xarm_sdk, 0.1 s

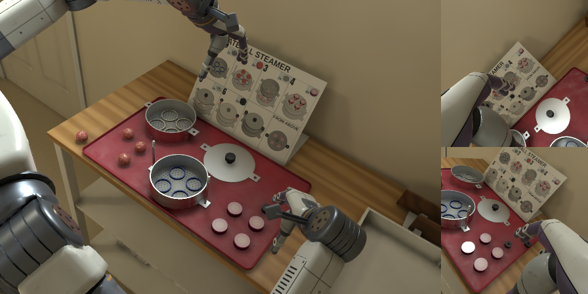R 499 -343 250, -8 25 -96, 75 65 11, 96, tips 15 -12 123, 23 106 124, 6 106 125, -10 40 66, -21 39 60. L 573 -45 448, 0 0 -100, -100 0 0, 96, tips 15 12 123, 23 -106 124, 6 -106 125, -10 -40 66, -21 -39 60. Base. Camera 26 -568 952, 53 47 -71, 75 -65 12
right.set_servo_cartesian([498.7, -343.0, 250.2, 173.8, -14.1, 132.2])
right.set_gripper_position(850)
right.move_thumb(15.1, -12.3, 123.0)
right.move_index(23.2, 105.5, 124.3)
right.move_middle(6.1, 106.3, 125.3)
right.move_ring(-10.0, 40.0, 66.4)
right.move_little(-21.3, 38.7, 59.9)
left.set_servo_cartesian([572.7, -45.0, 448.4, 180.0, 0.1, -89.9])
left.set_gripper_position(850)
left.move_thumb(15.1, 12.3, 123.0)
left.move_index(23.2, -105.5, 124.3)
left.move_middle(6.1, -106.2, 125.3)
left.move_ring(-9.6, -40.1, 66.5)
left.move_little(-21.1, -38.7, 60.0)
base.move(0.0, 0.0, 0.0)

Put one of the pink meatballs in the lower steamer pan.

right.set_servo_cartesian([518.9, -308.4, 238.0, 173.3, -11.4, 138.8])
right.move_thumb(14.9, -12.0, 123.1)
right.move_index(22.6, 105.6, 124.2)
right.move_middle(6.2, 106.3, 125.3)
right.move_ring(-10.0, 40.0, 66.3)
right.move_little(-21.9, 38.6, 60.7)
left.set_servo_cartesian([572.5, -45.1, 448.5, 180.0, 0.0, -89.9])
left.move_thumb(15.1, 12.0, 123.1)
left.move_index(22.6, -105.7, 124.2)
left.move_middle(6.2, -106.2, 125.3)
left.move_ring(-9.5, -40.2, 67.1)
left.move_little(-21.0, -38.8, 60.5)
base.move(0.0, 0.1, 0.0)
